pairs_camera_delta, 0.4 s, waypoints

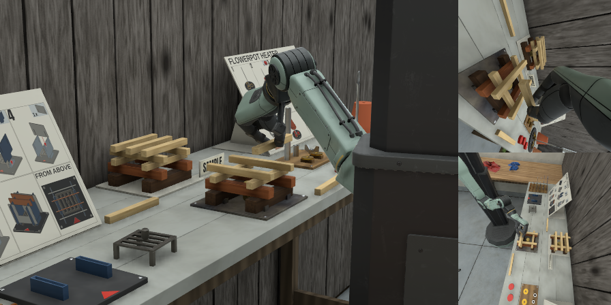R 90 -26 1604, 38 55 75, -85 -12 51, 2, tips 19 41 148, 21 70 150, 8 54 76, -14 52 68. Base. Camera 488, 0 -97 -23

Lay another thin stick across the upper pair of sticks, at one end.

position x=-10 y=+11 z=-10 rotation rx=-0.3 ry=+0.0 rz=+0.0 grip=-2 thumb thumb_x=+2 thumb_y=+10 thumb_z=-3 index index_x=+2 index_y=-10 index_z=-4 middle middle_x=+0 middle_y=+0 middle_z=+0 ring ring_x=+0 ring_y=+0 ring_z=-1 | base forward=+0 left=+0 turn_left=+0.0
